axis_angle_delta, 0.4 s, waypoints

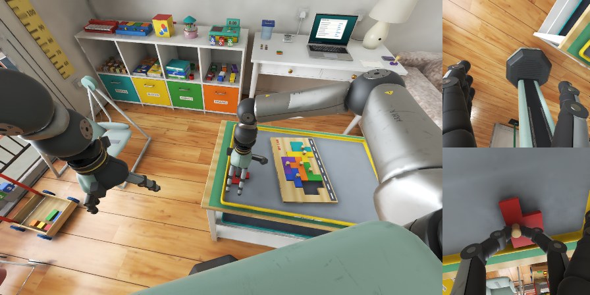R 479 -186 37, -5 3 -100, -86 51 6, 6, tips 0 -13 144, 23 98 133, 0 11 145, -23 98 133. L 373 174 256, 0 0 -100, 0 -100 0, 126, tips 0 76 145, 23 -74 147, 0 -74 147, -23 -74 147. Base. Camera 128 -19 694, 60 -15 -79, -25 -97 0

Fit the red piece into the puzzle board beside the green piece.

right position: -0.2 -0.2 2.7; gripper: 0.0; thumb: 0.0 2.2 -1.2; index: 0.0 -1.0 0.7; middle: 0.0 -3.2 -1.9; ring: 0.0 -1.0 0.7
left position: 0.0 0.0 0.0; rotation: -0.03 -1.00 0.09 0.1
base: 0.0 0.0 0.0
